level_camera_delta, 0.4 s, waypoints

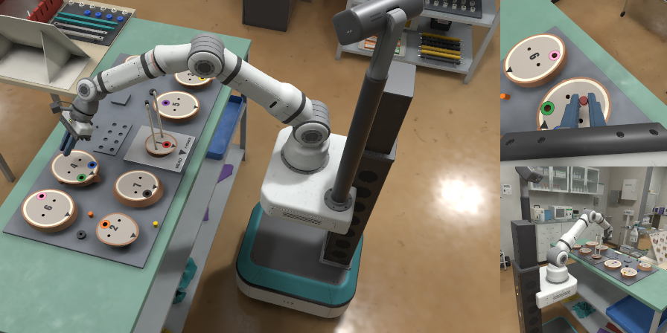R -544 1181 964, -48 79 -39, -64 0 77, 13. Base. Camera 1293, 2 79 61, 100 -3 0

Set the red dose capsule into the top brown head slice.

R570449451500527500497 B500500500
